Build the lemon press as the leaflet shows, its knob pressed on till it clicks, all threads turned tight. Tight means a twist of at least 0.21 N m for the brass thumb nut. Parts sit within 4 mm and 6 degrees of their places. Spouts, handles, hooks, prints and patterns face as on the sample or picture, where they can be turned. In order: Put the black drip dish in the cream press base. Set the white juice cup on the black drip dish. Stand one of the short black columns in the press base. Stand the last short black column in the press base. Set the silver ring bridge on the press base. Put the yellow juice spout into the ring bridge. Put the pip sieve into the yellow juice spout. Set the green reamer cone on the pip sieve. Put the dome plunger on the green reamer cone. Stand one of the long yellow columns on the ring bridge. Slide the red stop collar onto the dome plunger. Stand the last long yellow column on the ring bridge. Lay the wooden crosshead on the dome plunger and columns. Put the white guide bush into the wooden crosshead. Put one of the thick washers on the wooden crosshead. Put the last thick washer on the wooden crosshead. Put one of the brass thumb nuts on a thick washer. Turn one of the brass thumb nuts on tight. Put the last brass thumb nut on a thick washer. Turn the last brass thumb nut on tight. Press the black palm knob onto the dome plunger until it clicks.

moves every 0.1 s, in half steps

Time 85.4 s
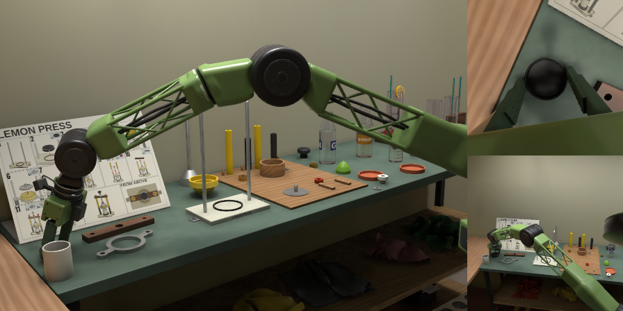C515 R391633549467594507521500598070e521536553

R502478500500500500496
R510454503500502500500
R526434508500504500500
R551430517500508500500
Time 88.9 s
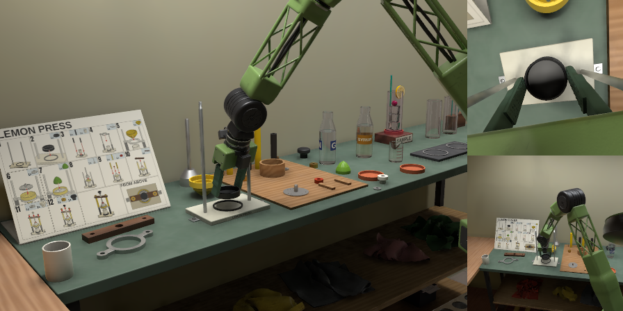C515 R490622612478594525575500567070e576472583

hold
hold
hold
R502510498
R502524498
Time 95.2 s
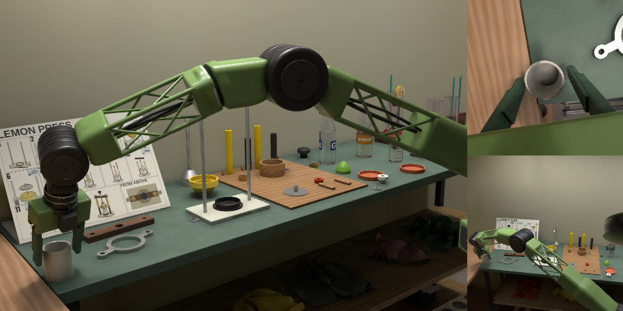C515 R403624521478594526575500566075e526534530

hold
hold
R500500500500500500478
hold
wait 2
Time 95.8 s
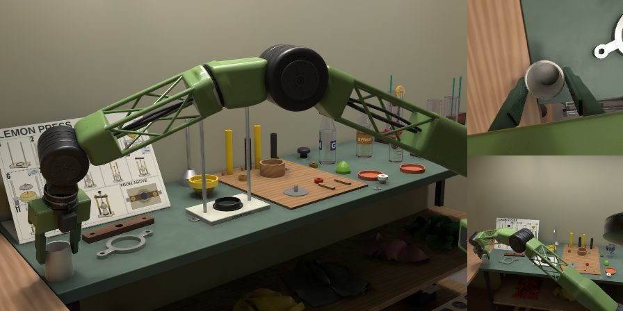C515 R403624521478594526575500566055e526535530

hold
hold
R500492500
R500478500
R506454504
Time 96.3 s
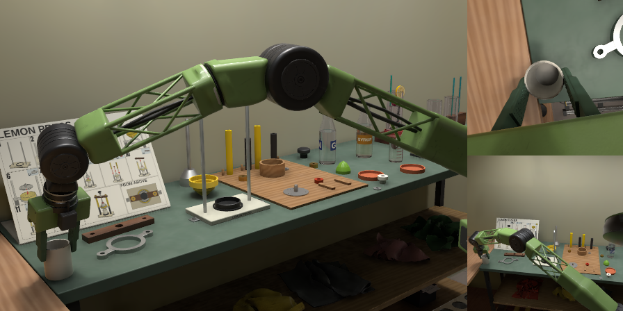C515 R403622521478594526575500566055e526534530

R511428509
R529414518
R550418529
R569432543
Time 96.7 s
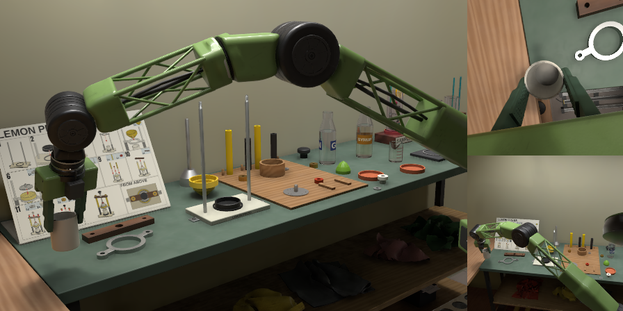C515 R409607525477594526575500566055e533521533

R583454550
R589474554
R593486556
R594496560
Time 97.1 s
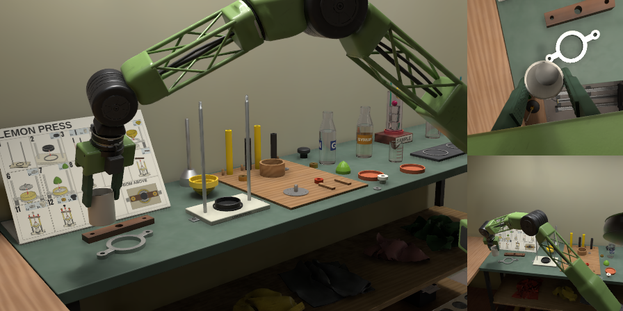C515 R427600536477594525575500566055e548499540

R594504558
R595506556
R595506556
R592504558
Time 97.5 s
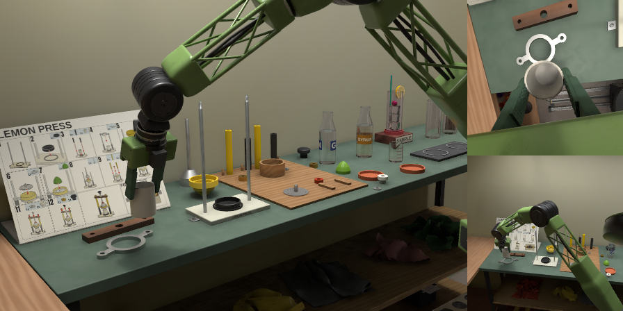C515 R447601549477594526575500566055e561484548

R592504558
R592506558
R594506558
R595506556
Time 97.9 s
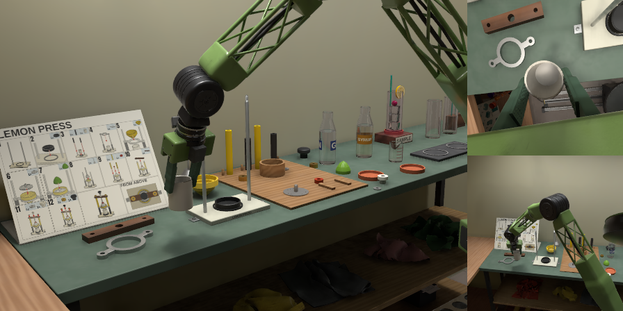C515 R467602561477594525575500566055e574473555

R594506558
R590506562
R586508566
R577512575
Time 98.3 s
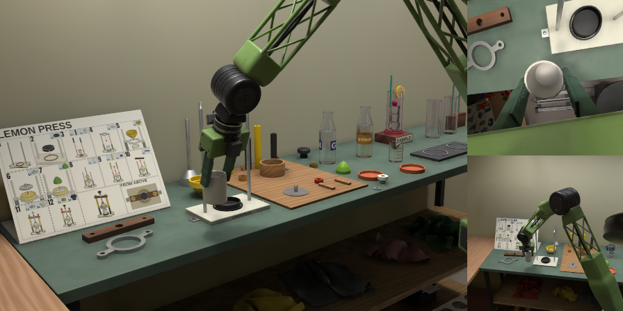C515 R486604574477594525575501566055e585465562

R567514585
R546518593
R524520600
R499526600
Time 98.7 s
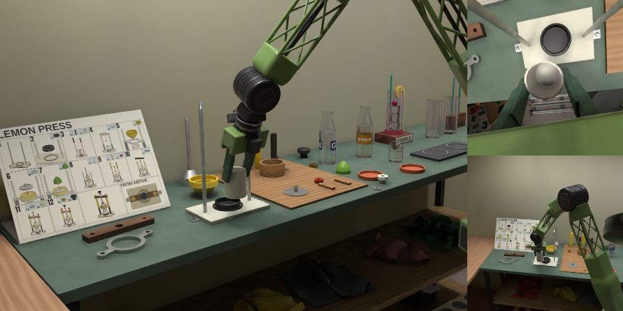C515 R496607594477594525575500566055e589463572

R478524595
R471520576
R475514550
R484506525
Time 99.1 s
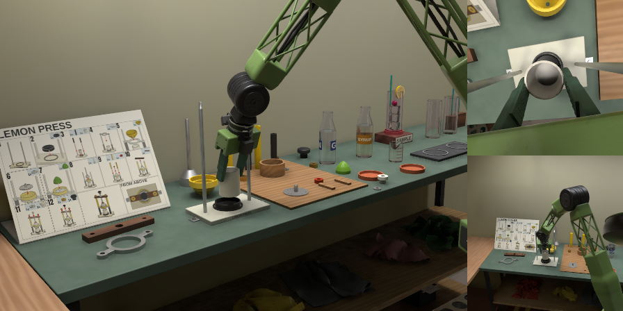C515 R492612610478594525575500566055e583467581

R493502510
R498500502
hold
hold
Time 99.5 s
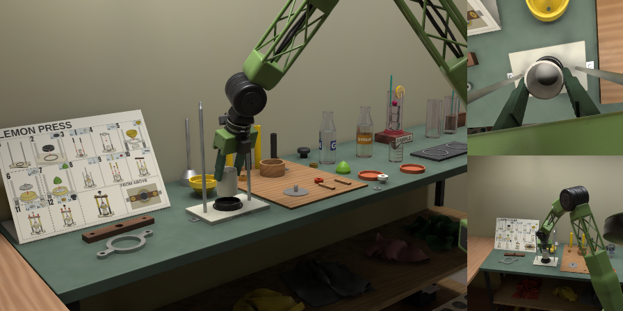C515 R491612611478594525575500566055e582468582

R500512500
R500524500
R500532500
R500530500
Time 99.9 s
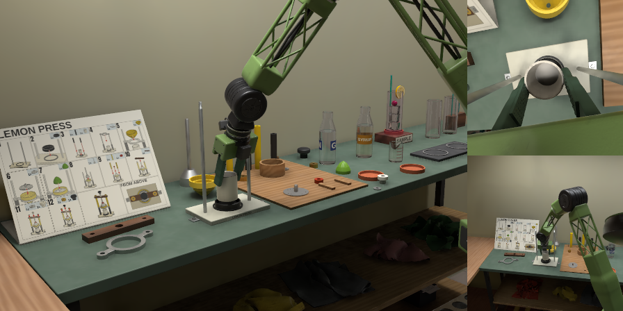C515 R491616611478594525575500566055e580469582

R500524500
R500516500
hold
R500502500
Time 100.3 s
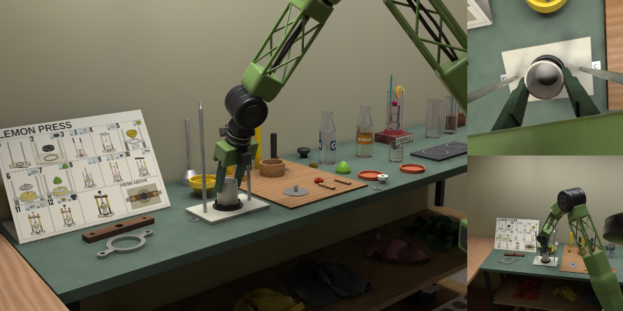C515 R491620611478594526575500566055e577471583

hold
hold
R500500500500500500509
hold
hold
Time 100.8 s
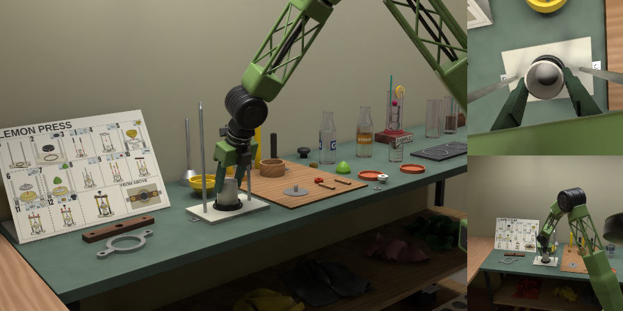C515 R491620611478594525575500566062e577471583

hold
hold
hold
R500486500
R500468500
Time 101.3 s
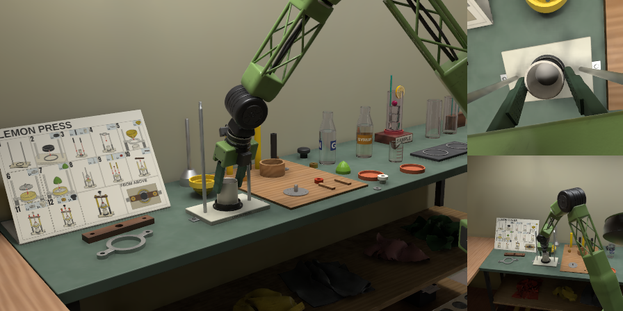C515 R491619611478594526575500566064e578471582

R500438500502498502500
R498416502504496502500
R498398502504496504500
R494392504504494504476
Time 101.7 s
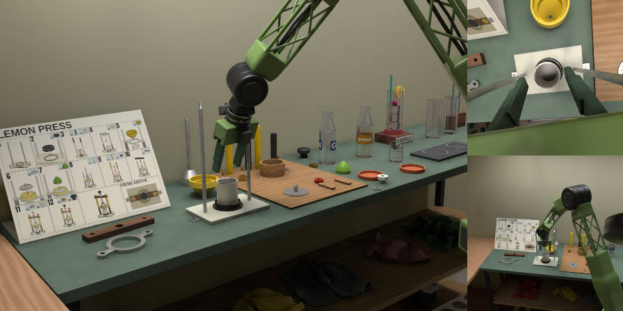C515 R490603612475593527574500568064e588464580

R490390503506494504500
R486390503506494504500
R480392507506494506500
R473394508506494506500
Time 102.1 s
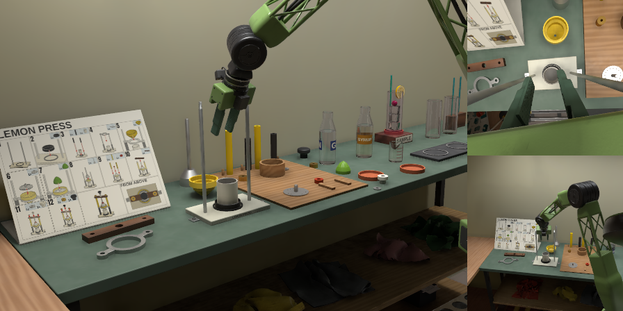C515 R487579612470591529570500571040e601457578

R467402510506496504500
R463414512504496504500
R469436510504496504500
R478460507
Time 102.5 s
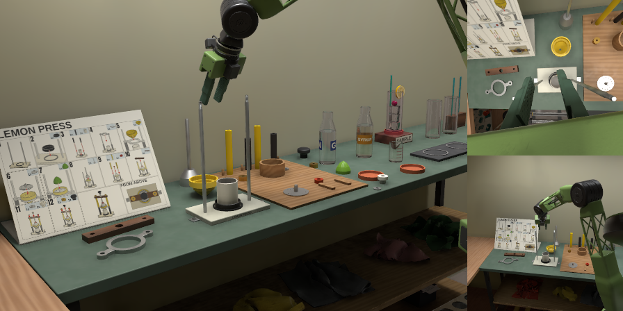C515 R481561615467589531568500573040e605455578

R486484503
hold
hold
hold
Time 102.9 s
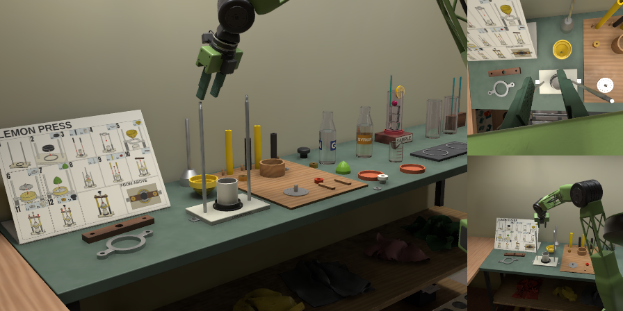C515 R479559615466589531568500573040e604455578

B499499496
B495497485
B488494469
B481490453
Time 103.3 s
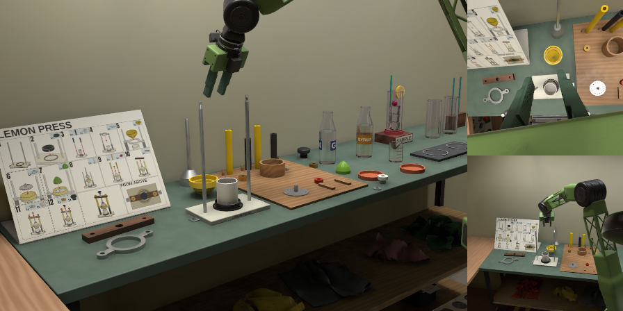C515 R485559630468589533572500569040e607455583

B477485441
B474482433
B473481429
B475480430
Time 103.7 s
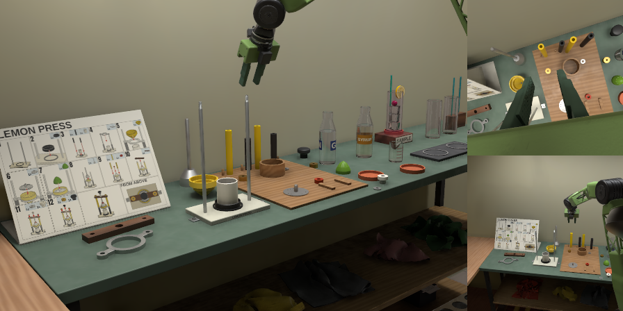C515 R512558678475589539585500553040e621455607

R500500500 B478481435
B482483445
B488486458
B493491474
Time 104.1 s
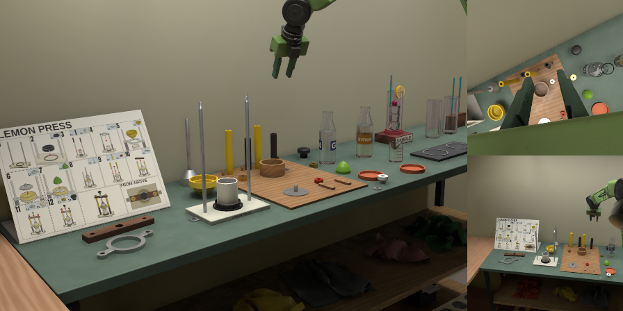C515 R538559712481589542592500540040e637455626

B497496489
hold
hold
hold
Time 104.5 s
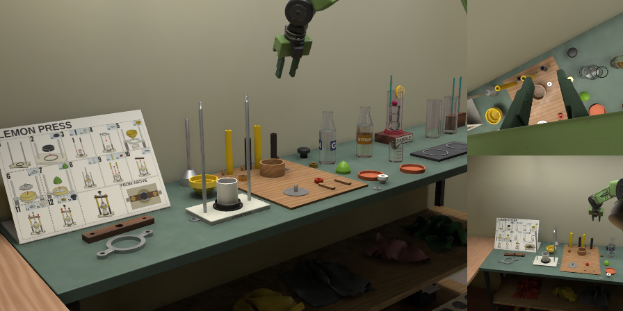C515 R539559713482589542592500539040e638455628

hold
hold
R500502500
R498512502
R494524504502498500500
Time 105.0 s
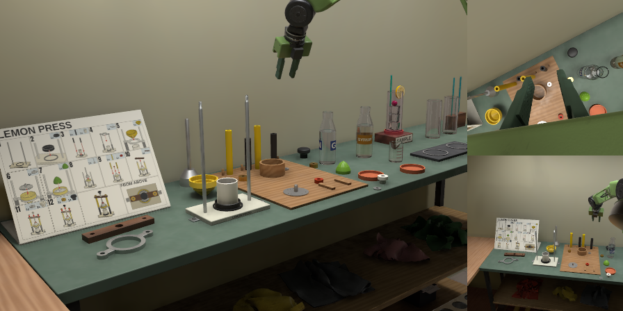C515 R539560714482589542592500539040e638455629

R488548507504496502500
R483570511506494502500
R479586515508494503500
R479594515508494505500
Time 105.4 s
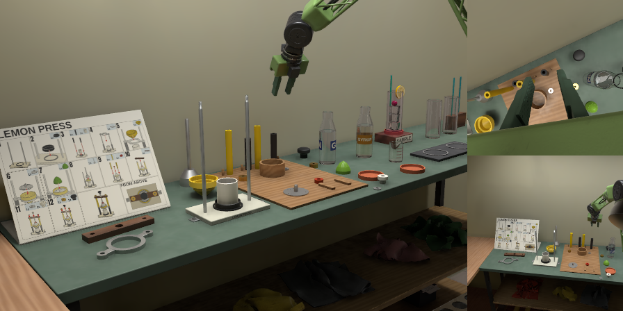C515 R536573716479587545590500543040e632459632

R479594515508492505500
R479594515508492505500
R479588513508494505500
R481578511506494504500
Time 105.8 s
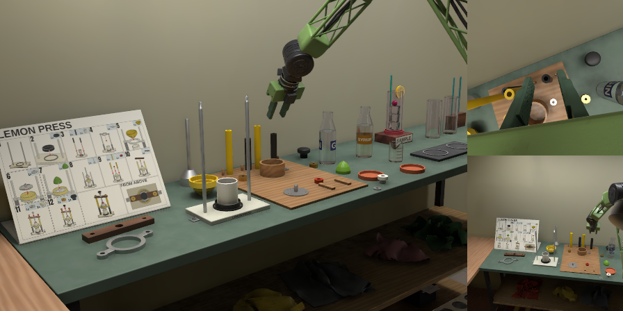C515 R531595719474583549588500547040e622466639

R486558507504496502500
R492536505
R496514502502498500500
hold
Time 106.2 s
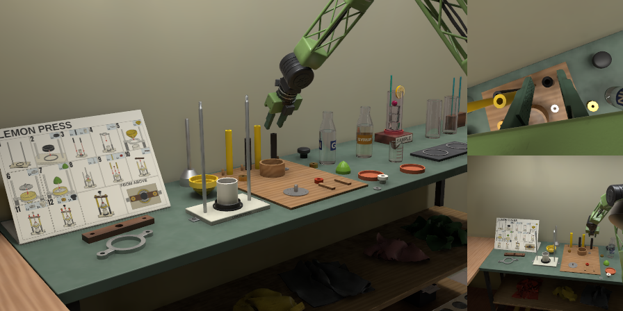C515 R529602720472582550587500549040e616470642

hold
hold
hold
R502510500
R500522500
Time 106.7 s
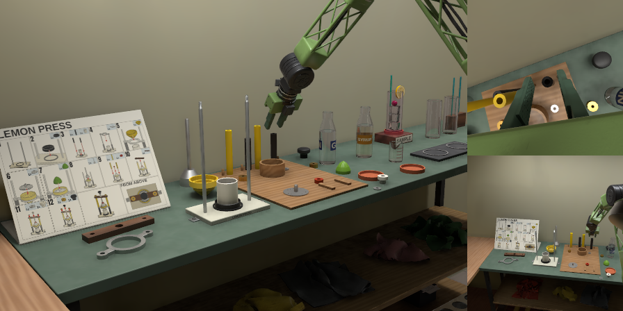C515 R529602720472582550587500549040e616470643

R500540502
R500552500
R500552500
R498544500
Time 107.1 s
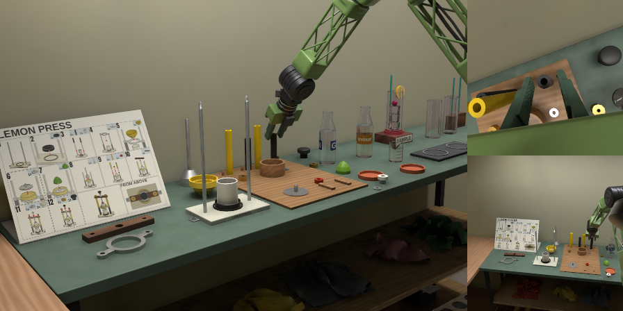C515 R529612720472582550587500549040e612474646

R500532500
R500520500
hold
R500502500
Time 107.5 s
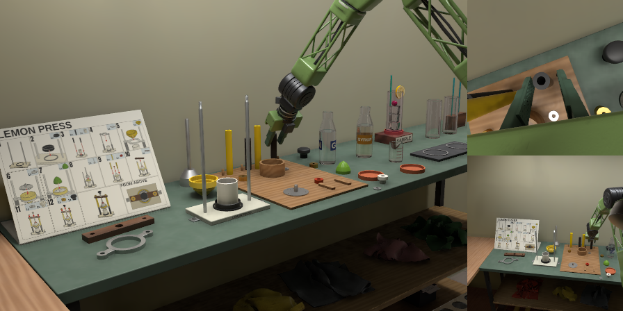C515 R529617720472582550587500549040e609477647

hold
hold
R500500500500500500473
hold
hold
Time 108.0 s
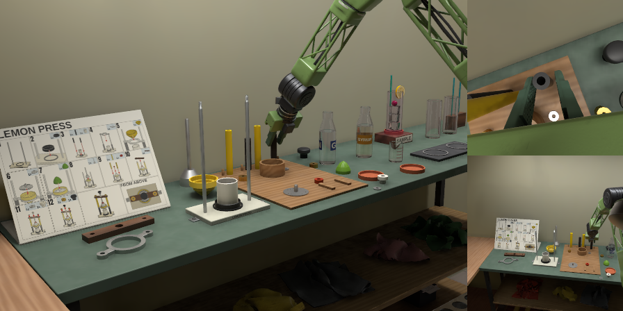C515 R529617720472582550587500549027e609477647

hold
hold
hold
R500498500
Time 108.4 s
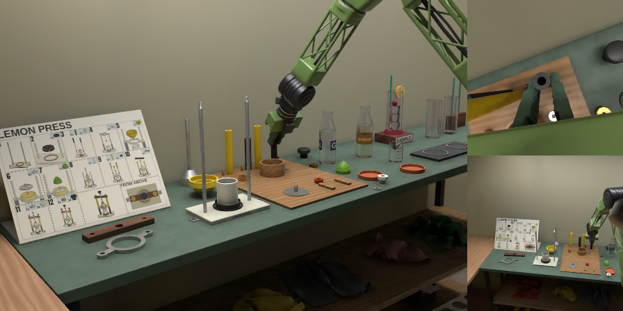C515 R529617720472582550587500549020e609477647

R500486500500500500490
R500468500
R500444498
R500426496500502500500
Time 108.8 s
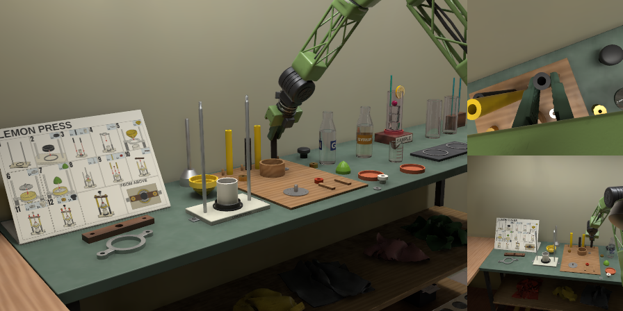C515 R529610720472582550587500549020e612474645

R499408490500504500500
R495396482500506500500
R492392467500506500500
R489396455500504500500
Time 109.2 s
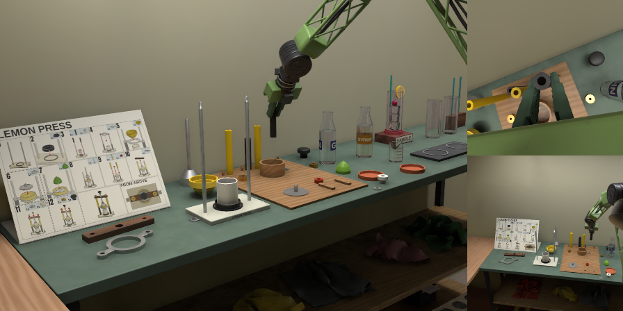C515 R528589716474582551589500546020e621465636

R486406443500504500500
R482412433500504500500
R479422422500506500500
R479430416500506500500
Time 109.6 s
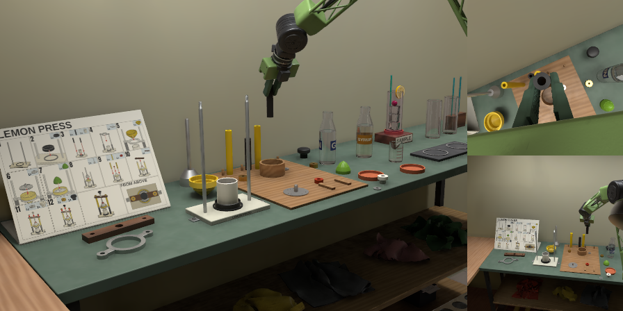C515 R525570702475582552590500543019e628458624

R476438410500506500500
R476444408500504500500
R474446404500504500500
R474446404500504500500
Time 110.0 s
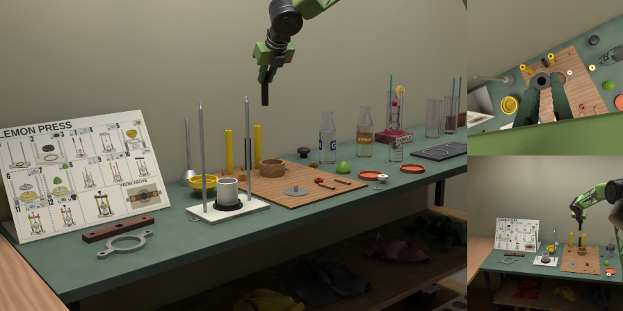C515 R520558682477582553592500540019e631455613

R476448404500506500500
R474450404
R474448404500504500500
R476446404500506500500
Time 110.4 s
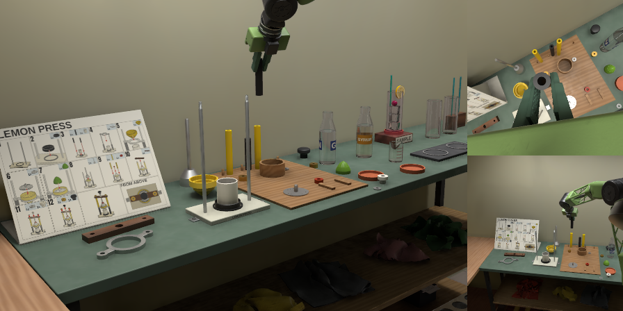C515 R515546662479582554593500537019e633453603

R474450404498506500500
R474452402498504500500
R474456400500504500500
R474464400500504500500
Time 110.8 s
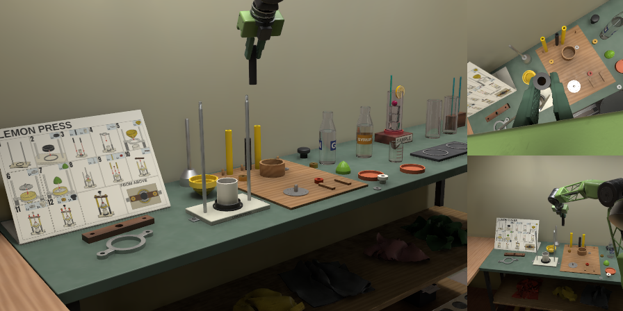C515 R510536641481582554594500533019e632453595

R476482412500504500500
R481500429500504500500
R489516455
R493524480500502500500
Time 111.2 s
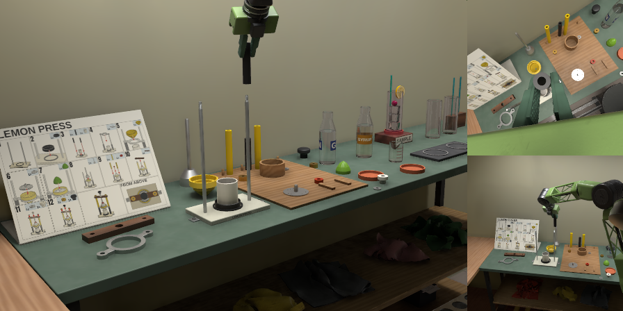C515 R506535625483582555595500530019e629454589

R498518494
hold
hold
hold
